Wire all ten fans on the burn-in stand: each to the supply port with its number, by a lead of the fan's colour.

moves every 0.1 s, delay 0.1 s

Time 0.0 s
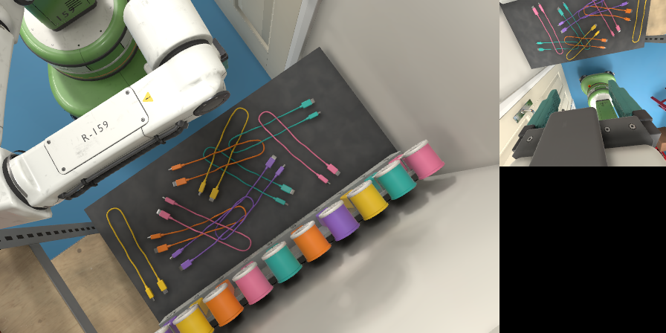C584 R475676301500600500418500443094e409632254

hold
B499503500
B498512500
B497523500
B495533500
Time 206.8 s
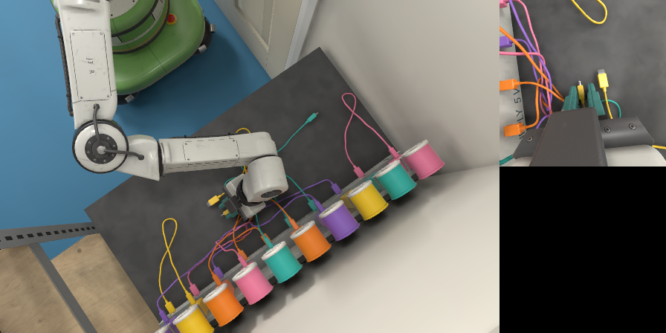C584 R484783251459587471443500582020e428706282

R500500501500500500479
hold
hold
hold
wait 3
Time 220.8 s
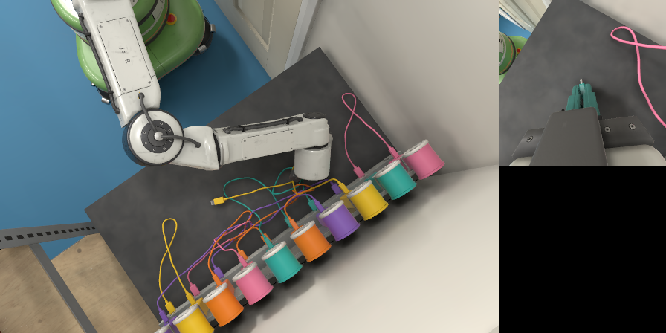C584 R538783306511587549598500479009e455693283

R498484499500502500500e495486496
R496472500500505500500e489477493
R493475508500511500500e482476492
R491485517500516500500
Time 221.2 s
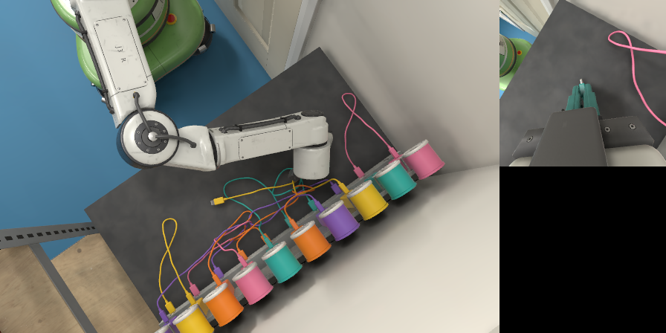C584 R537776306512587548597500475009e453688281

R490491521500519500500
R490493521500520500500
R491494519500519500500e489476497
R493494516500519500500
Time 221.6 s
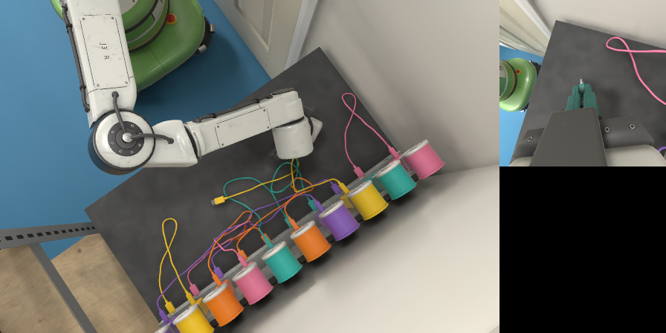C584 R534772314524587543587500451009e444679278

R496494512500520500500
R498494509501520500500
R502495503501519500500
R505495498500519500500
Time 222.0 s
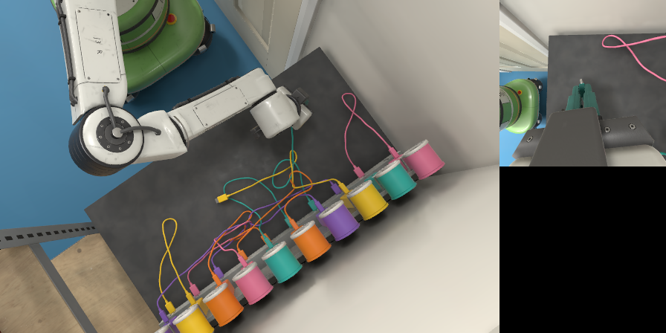C584 R531769319535587534569500428009e441671278

R507495495500520500500
R508495494500520500500
R508496494500520500500
R508495493500520500500
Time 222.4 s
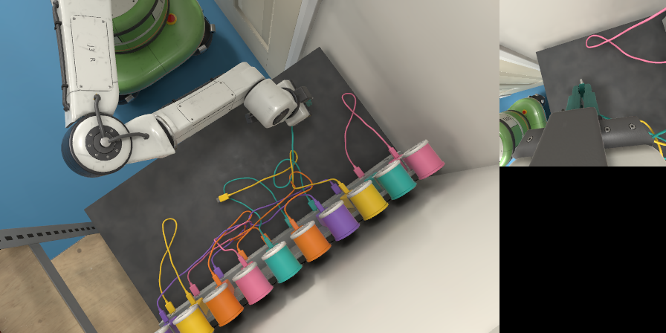C584 R534767318543587523546500411009e435680277

R507495493500520500500
R507495494500519500500e500519503
R507496494500519500500e503516503
R507495494500519500500
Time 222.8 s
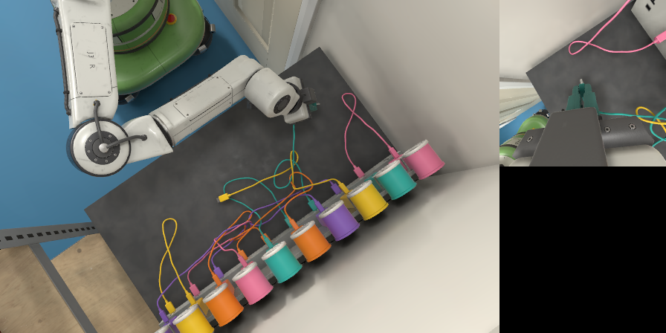C584 R537765315548587509518500402009e433690278

R506495494500519501500
R506495494500520501500
R507496493500520500500
R507496493500519500500
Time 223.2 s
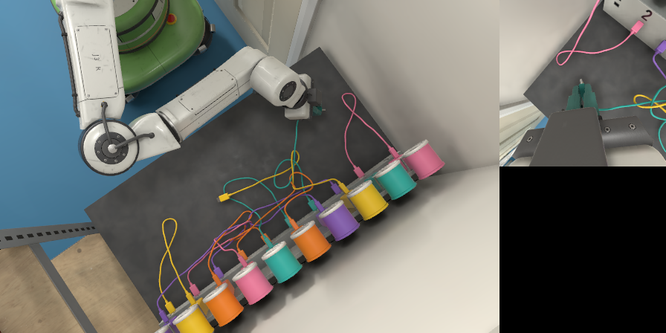C584 R540763312548588495489500401009e435697280

R507495492500519500500
R508494490500519500500e517505504
R513495484500519501500e520501503
R518494476499519501500e523501504
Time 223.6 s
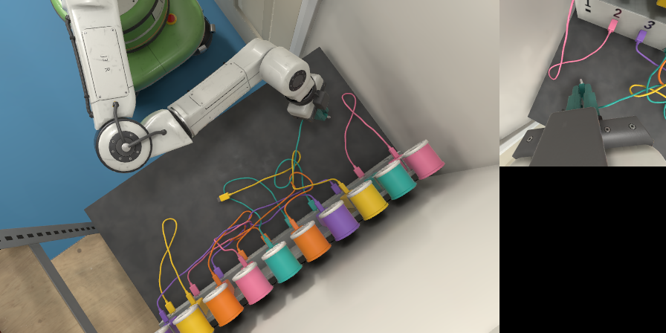C584 R543761308544588482462501408009e440702282

R521494472500519500500e524501505
R522494470500520500500e524499505
R523494469500519500500e526497506
R522494469500519500500e526497507
